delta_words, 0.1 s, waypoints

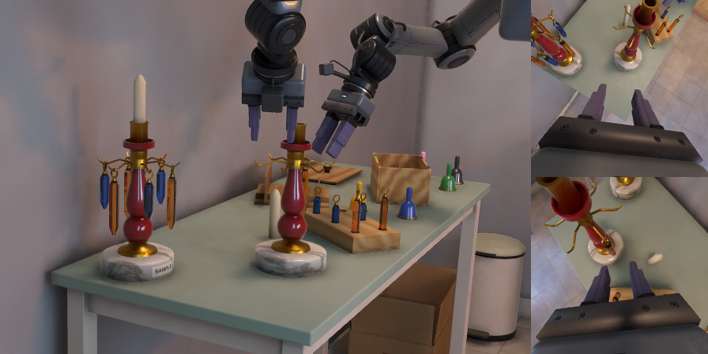R 134 307 1676, -45 83 -33, -60 -1 80, 36. L 22 223 1351, 3 84 54, 100 0 -6, 46. Base. Camera 518, 1 22 98, 100 -4 0

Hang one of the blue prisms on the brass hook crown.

R right 11 down 3 away 25 cw 2 L right 0 tipaway 0 B500500500
